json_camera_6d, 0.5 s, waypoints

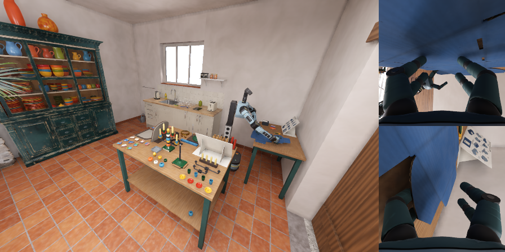R 1347 218 1909, 80 19 57, 32 -93 -14, 67, tips 19 -42 131, 19 41 131, -19 41 131, -19 -41 131. L 1224 125 2166, 27 87 -41, 92 -11 36, 56, tips 19 36 131, 19 -36 131, -19 -36 131, -19 36 131. Base. Camera 958, 5 -91 -40
{"right": {"position": [1.347, 0.218, 1.909], "rotation": [-0.502, -0.300, 0.811, 0.325, -0.935, -0.145], "gripper": 0.067, "thumb": [0.019, -0.042, 0.131], "index": [0.019, 0.041, 0.131], "middle": [-0.019, 0.041, 0.131], "ring": [-0.019, -0.041, 0.131]}, "left": {"position": [1.224, 0.125, 2.166], "rotation": [-0.271, 0.479, 0.835, 0.925, -0.110, 0.364], "gripper": 0.056, "thumb": [0.019, 0.036, 0.131], "index": [0.019, -0.036, 0.131], "middle": [-0.019, -0.036, 0.131], "ring": [-0.019, 0.036, 0.131]}, "base": [0.000, 0.000, 0.000]}

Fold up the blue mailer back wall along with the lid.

{"right": {"position": [1.347, 0.217, 1.909], "rotation": [-0.502, -0.301, 0.811, 0.325, -0.935, -0.145], "gripper": 0.065, "thumb": [0.019, -0.040, 0.131], "index": [0.019, 0.042, 0.131], "middle": [-0.019, 0.041, 0.132], "ring": [-0.019, -0.041, 0.132]}, "left": {"position": [1.224, 0.133, 2.169], "rotation": [-0.272, 0.480, 0.834, 0.925, -0.109, 0.365], "gripper": 0.056, "thumb": [0.019, 0.036, 0.131], "index": [0.019, -0.037, 0.131], "middle": [-0.019, -0.037, 0.131], "ring": [-0.019, 0.036, 0.131]}, "base": [0.000, 0.000, 0.000]}
